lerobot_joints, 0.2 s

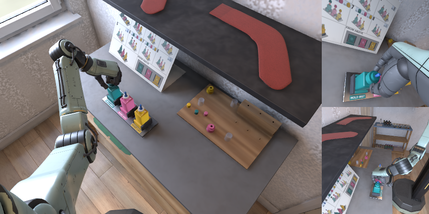R joints -71 37 73 -39 -105 77, 397 557 134, 0 0 -100, 95 -30 0, 19, tips 11 29 148, 20 81 149, 9 54 76, -14 52 67. Torso joints 694. Base. Camera 237 -91 888, 30 46 -83, 83 -56 -1
{"j1.pos": -71.4, "j2.pos": 36.7, "j3.pos": 72.8, "j4.pos": -38.6, "j5.pos": -104.9, "j6.pos": 77.1, "grip.pos": 17, "thumb_x.pos": 10.6, "thumb_y.pos": 29.5, "thumb_z.pos": 147.6, "index_x.pos": 20.3, "index_y.pos": 81.3, "index_z.pos": 149.3, "middle_x.pos": 8.5, "middle_y.pos": 54.3, "middle_z.pos": 75.7, "ring_x.pos": -14.1, "ring_y.pos": 52.1, "ring_z.pos": 67.2, "t1.pos": 694.0, "forward.pos": 0.0, "left.pos": 0.0, "turn_left.pos": 0.0}

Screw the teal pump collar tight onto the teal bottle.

{"j1.pos": -71.1, "j2.pos": 36.2, "j3.pos": 77.7, "j4.pos": -39.2, "j5.pos": -107.6, "j6.pos": 73.5, "grip.pos": 27, "thumb_x.pos": 17.7, "thumb_y.pos": 21.7, "thumb_z.pos": 148.2, "index_x.pos": 19.7, "index_y.pos": 90.6, "index_z.pos": 149.8, "middle_x.pos": 8.5, "middle_y.pos": 52.2, "middle_z.pos": 84.4, "ring_x.pos": -13.1, "ring_y.pos": 49.0, "ring_z.pos": 74.9, "t1.pos": 694.0, "forward.pos": 0.0, "left.pos": 0.0, "turn_left.pos": 0.0}
